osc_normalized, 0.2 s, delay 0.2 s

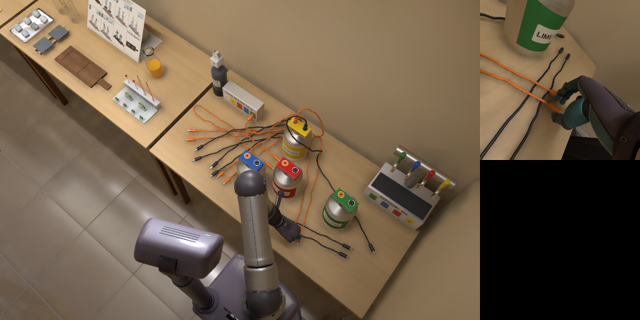R 384 104 826, -1 -1 -100, 24 -97 1, 22, tips 15 28 124, 24 65 125, 6 65 125, -10 40 66, -22 39 60. Base. Camera -78 -83 2588, 31 29 -91, 63 -77 -4

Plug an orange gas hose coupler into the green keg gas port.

[0.000, -0.003, -0.045, 0.000, 0.000, 0.000, 0.53, 0.000, 0.000, 0.000, 0.000, 0.000, 0.000, 0.000, 0.000, 0.000, 0.000, 0.000, 0.000, 0.000, 0.000, 0.000, 0.000, 0.000, 0.000]
